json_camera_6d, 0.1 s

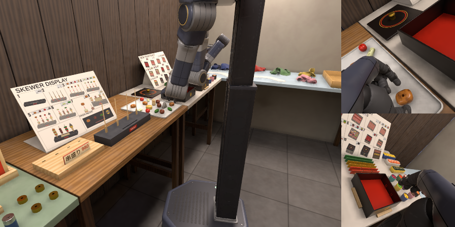R 256 -364 1481, -8 74 67, -25 -67 70, 96, tips 15 -12 123, 21 106 124, 4 106 125, -13 107 122, -28 104 102. L 7 -87 1367, 23 79 57, 70 27 -66, 24, tips 15 -20 124, 16 -74 126, 6 -44 75, -10 -40 66, -21 -39 60. Base. Camera 497, -1 -92 -39
{"right": {"position": [0.256, -0.364, 1.481], "rotation": [-0.964, 0.108, -0.241, -0.251, -0.667, 0.702], "gripper": 0.096, "thumb": [0.015, -0.012, 0.123], "index": [0.021, 0.106, 0.124], "middle": [0.004, 0.106, 0.125], "ring": [-0.013, 0.107, 0.122], "little": [-0.028, 0.104, 0.102]}, "left": {"position": [0.007, -0.087, 1.367], "rotation": [0.672, -0.549, 0.497, 0.704, 0.268, -0.657], "gripper": 0.024, "thumb": [0.015, -0.020, 0.124], "index": [0.016, -0.074, 0.126], "middle": [0.006, -0.044, 0.075], "ring": [-0.010, -0.040, 0.066], "little": [-0.021, -0.039, 0.060]}, "base": [0.000, 0.000, 0.000]}

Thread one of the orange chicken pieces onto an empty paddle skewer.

{"right": {"position": [0.257, -0.364, 1.481], "rotation": [-0.964, 0.108, -0.241, -0.251, -0.668, 0.701], "gripper": 0.096, "thumb": [0.015, -0.012, 0.123], "index": [0.021, 0.106, 0.124], "middle": [0.004, 0.106, 0.125], "ring": [-0.013, 0.107, 0.122], "little": [-0.028, 0.104, 0.102]}, "left": {"position": [0.005, -0.073, 1.374], "rotation": [0.672, -0.550, 0.496, 0.705, 0.269, -0.657], "gripper": 0.006, "thumb": [0.015, -0.033, 0.124], "index": [0.016, -0.062, 0.126], "middle": [0.006, -0.044, 0.075], "ring": [-0.010, -0.040, 0.066], "little": [-0.021, -0.039, 0.060]}, "base": [0.000, 0.000, 0.000]}
